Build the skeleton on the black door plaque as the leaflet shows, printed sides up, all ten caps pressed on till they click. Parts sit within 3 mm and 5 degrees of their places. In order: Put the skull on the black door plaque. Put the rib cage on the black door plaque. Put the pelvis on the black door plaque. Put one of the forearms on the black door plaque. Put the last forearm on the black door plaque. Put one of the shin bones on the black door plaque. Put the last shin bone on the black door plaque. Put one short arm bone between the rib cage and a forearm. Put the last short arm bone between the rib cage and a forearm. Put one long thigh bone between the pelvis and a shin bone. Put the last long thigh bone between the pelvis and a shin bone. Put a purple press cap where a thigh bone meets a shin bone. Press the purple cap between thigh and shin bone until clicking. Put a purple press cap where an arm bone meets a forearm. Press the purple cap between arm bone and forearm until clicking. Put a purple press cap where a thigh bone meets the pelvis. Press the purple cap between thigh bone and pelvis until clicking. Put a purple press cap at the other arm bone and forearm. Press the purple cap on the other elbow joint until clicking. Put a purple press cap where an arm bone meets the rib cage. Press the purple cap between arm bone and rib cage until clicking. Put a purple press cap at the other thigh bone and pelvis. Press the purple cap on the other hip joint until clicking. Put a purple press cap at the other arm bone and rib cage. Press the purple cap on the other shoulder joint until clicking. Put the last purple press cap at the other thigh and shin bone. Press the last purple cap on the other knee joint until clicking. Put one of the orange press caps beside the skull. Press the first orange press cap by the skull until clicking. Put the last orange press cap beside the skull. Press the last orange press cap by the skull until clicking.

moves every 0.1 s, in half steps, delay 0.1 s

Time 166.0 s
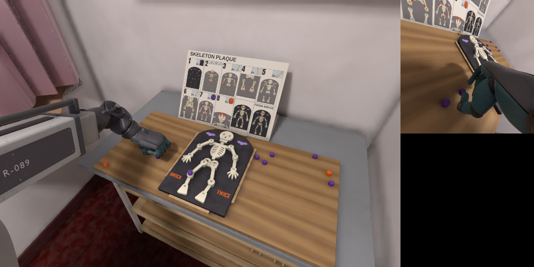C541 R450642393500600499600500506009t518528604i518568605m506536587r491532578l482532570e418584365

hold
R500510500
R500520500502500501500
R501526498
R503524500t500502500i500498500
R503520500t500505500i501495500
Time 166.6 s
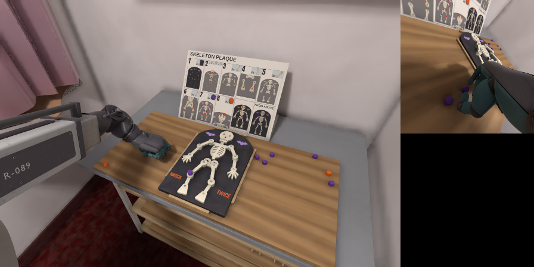C541 R450647393500600500600500506008t518529604i518567605m506536587r491532578l482532570e418588365

R501514498
Ri501495499
R500504500i500495499
Rt500501500
Ri499500500
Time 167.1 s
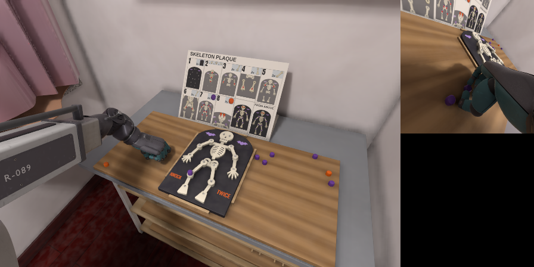C541 R450648393500600500600500506001t518533604i519563604m506536587r491532578l482532570e418589365

Rt500499499i500499500m500500499r500499498l501500499
Rm500499497r500499497l501500498
Rt500500499i500498500m500499496r500499496l501500497
Rr500499496
Rm500499498
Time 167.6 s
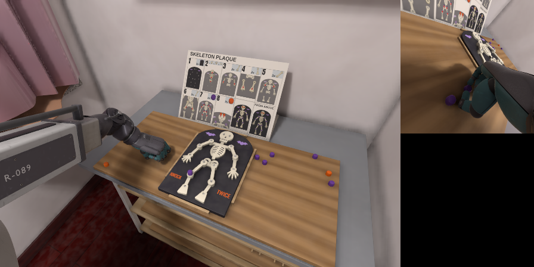C541 R450648393500600500600500506001t518533603i518562604m506535583r492531575l482532567e418589365

R500496500m500499498l501500499
R500488500r500500498
R503478500t500501500i500498499
R504470501
R507462500
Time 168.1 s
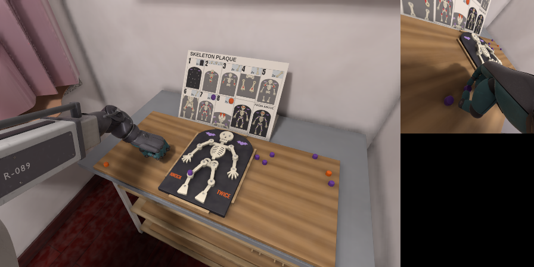C541 R450645393500600500600500506000t518533604i518562604m506534581r492530573l482532566e418587365

R513454502
R534460504
R557470509
R585484512
R604490516
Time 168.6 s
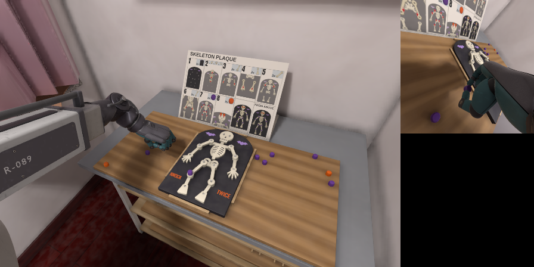C541 R458636394499600500600501506000t518533604i518561604m506534581r492530573l482532566e423579365

R616496517
R613500517
R597506513
R573510511
R545510505
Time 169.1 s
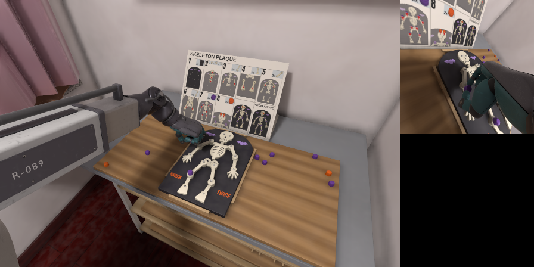C541 R485636398499600500600501506000t518533604i518561604m506534581r492530573l482532566e446579371

R523510502
hold
hold
R502500501501500498500
hold
